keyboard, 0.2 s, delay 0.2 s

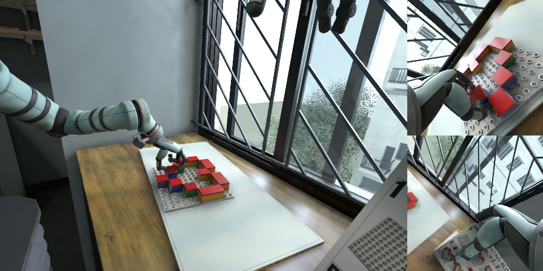R 83 -47 211, 0 100 0, 88 0 48, 81, tips 13 -10 103, 18 89 104, 3 90 105. L -81 313 560, 0 100 1, -93 0 -37, 16, tips 14 -19 90, 14 -59 91, 5 -37 54. Camera 356, 2 33 94, 100 -5 0

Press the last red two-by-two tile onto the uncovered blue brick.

L> x15
